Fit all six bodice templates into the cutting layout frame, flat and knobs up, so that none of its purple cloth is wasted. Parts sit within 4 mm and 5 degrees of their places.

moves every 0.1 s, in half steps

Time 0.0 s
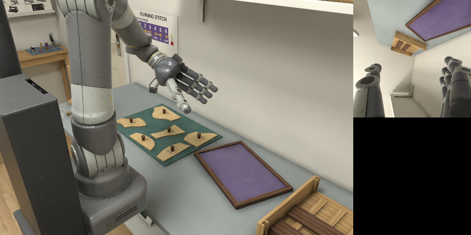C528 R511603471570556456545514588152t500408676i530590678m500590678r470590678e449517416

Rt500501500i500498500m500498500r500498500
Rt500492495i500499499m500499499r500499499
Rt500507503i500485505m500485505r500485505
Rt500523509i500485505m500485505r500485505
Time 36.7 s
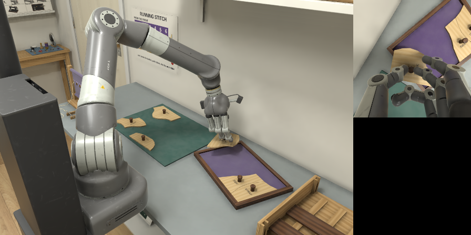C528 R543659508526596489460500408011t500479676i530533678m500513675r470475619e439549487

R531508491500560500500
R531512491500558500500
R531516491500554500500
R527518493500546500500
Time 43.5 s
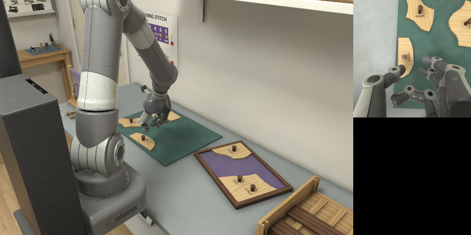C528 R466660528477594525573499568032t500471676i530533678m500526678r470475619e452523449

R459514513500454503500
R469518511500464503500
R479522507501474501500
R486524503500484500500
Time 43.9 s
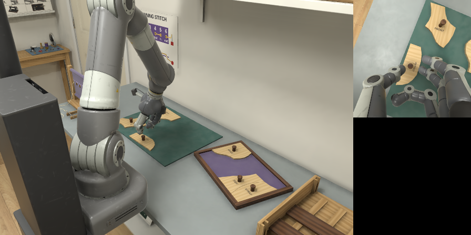C528 R459664530470594517550500587032t500471676i530533678m500526678r470475619e454526456

R493518501
R499510501
R501502499
hold
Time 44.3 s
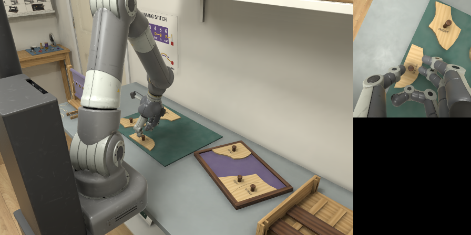C528 R458666530470594516547500588032t500471676i530533678m500526678r470475619e454527458

hold
hold
R499510499
R497522497
R500526497
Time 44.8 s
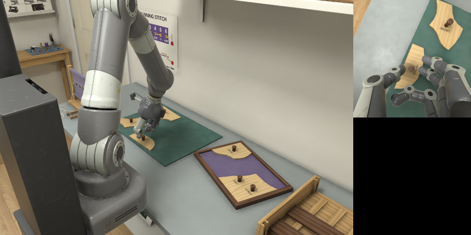C528 R458669530470594516548500588032t500471676i530533678m500526678r470475619e455528460

R501522499
R500516500
R500512500
R500506500
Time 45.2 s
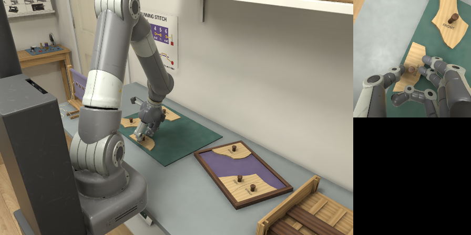C528 R458673530470594516548500588032t500471676i530533678m500526678r470475619e456530462

hold
hold
Rt500508500m500489498
Rm500486496
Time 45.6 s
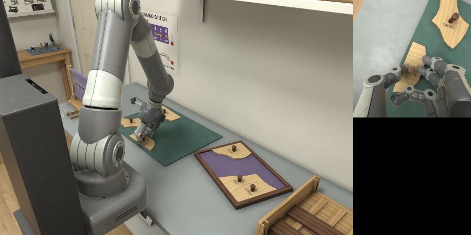C528 R458673530470594516548500588023t500474676i530533678m500521677r470475619e456530462

Rm500486495
Rm500487495
Rt500504500m500487494
Rt500506499m500487494
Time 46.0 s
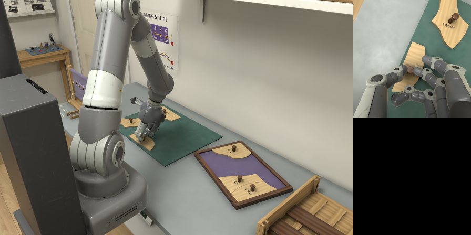C528 R458673530470594516548500588013t500477677i530533678m500513674r470475619e456530462

Rt500508499m500487494
Rt500511497m500487494
Rt500512496
Rt500514495
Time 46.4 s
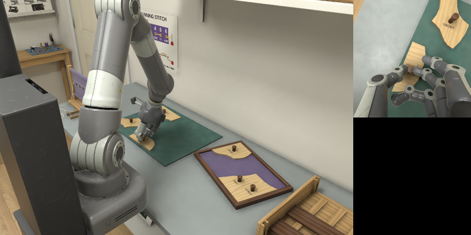C528 R458673530469594516548500588012t500478677i530533678m500513674r470475619e456530462

hold
hold
R500490500
R500478500
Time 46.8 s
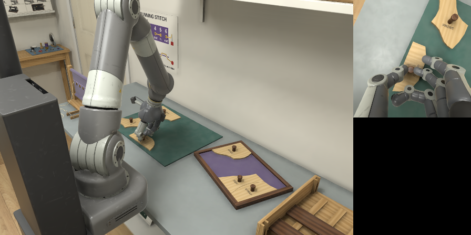C528 R458671530469594516548500588011t500479677i530533678m500513674r470475619e456530462

R501464499
R501460499
R500474500
hold
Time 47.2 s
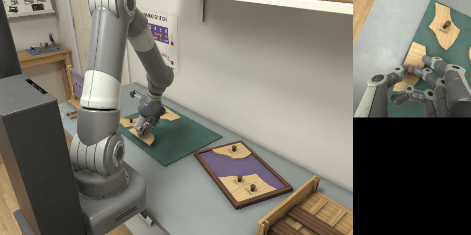C528 R458665530470594517548500588011t500479677i530533678m500513674r470475619e454527457

hold
hold
R507484496500506500500
R517472491500514500500
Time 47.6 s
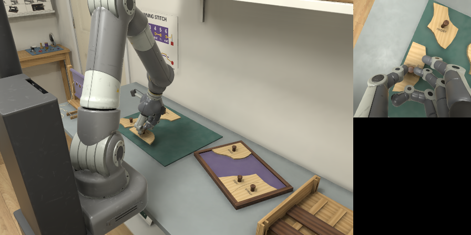C528 R459663529470594517551500586011t500479677i530533678m500513674r470475619e454526456

R531472483500526500500
R544478476500536500500
R559486469499548501500
R568490463499556501500
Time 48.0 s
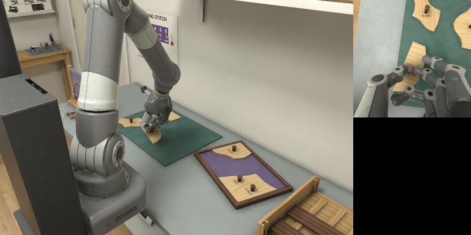C528 R470659523476594525575501566011t500479677i530533678m500513674r470475619e453523447

R570496460500560500500
R572498459500562500500
R573500460500562500500
R572502461497562500500
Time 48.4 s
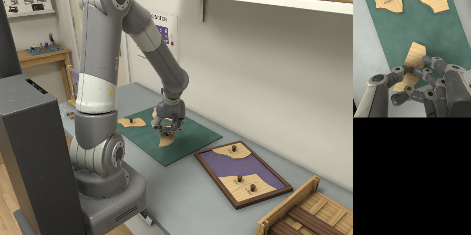C528 R487658515490594534597502524011t500479677i530533678m500513674r470475619e453520440

R569500461497562500500
R569500461500562500500
R570500460501562499500
R570500460499562499500
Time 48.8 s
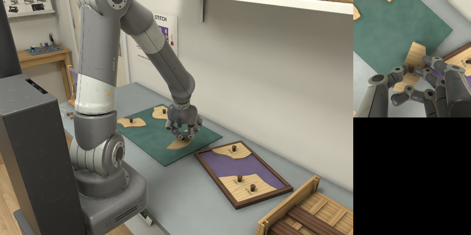C528 R503658506506594535597503476011t500479677i530533678m500513674r470475619e453519436

R570500463499562499500e492500506
R570500463499562499500
R570500463500562500500
R572500461500562500500
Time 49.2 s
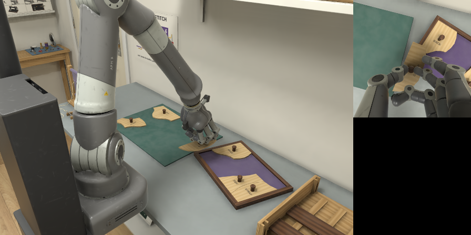C528 R519658497520594528575504434011t500479677i530533678m500513674r470475619e452520438

R572502461499562499500
R570502463499562499500
R570502463499562499500
R573500463499562499500
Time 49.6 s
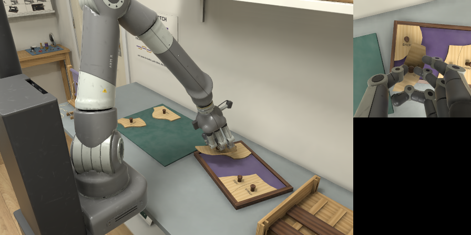C528 R535658489531594515536504407011t500479677i530533678m500513674r470475619e450523448

R573500463499562499500
R570500463499562499500
R570500463500562497500
R573500463500562497500
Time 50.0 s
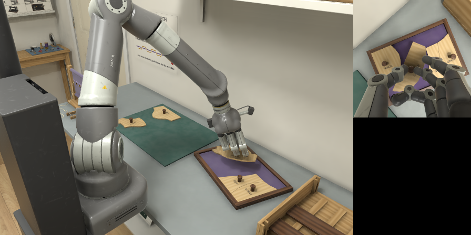C528 R551658480535594499488504401011t500479677i530533678m500513674r470475619e450531466

R575500461500562500500
R572502461500562500500
R569506461500558497500
R565510466500554497500
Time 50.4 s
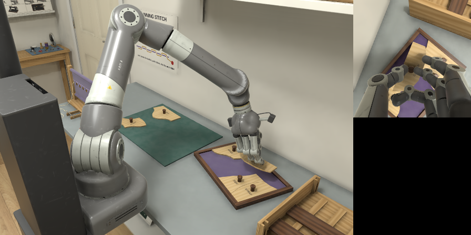C528 R567659471531594484445504417011t500479677i530533678m500513674r470475619e457546483

R555520470500546497500
R544528476500536497500
R527532484500522500500
R513532493500510500500
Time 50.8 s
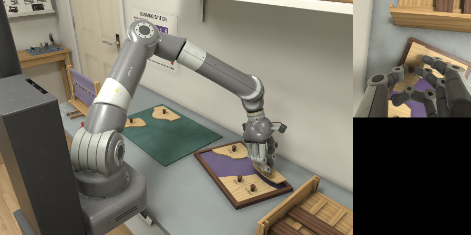C528 R575666467526594477426504433011t500479677i530533678m500513674r470475619e467559492

R506522497
R500510500
hold
R500500500500500500500
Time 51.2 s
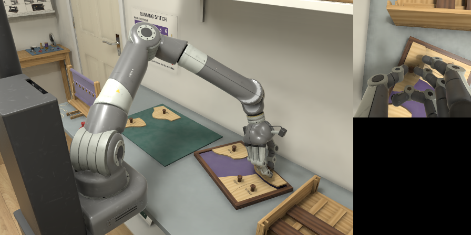C528 R576668466527594477426505433011t500479677i530533678m500513674r470475619e468561493

R500500500
hold
hold
R501502501
R501506501
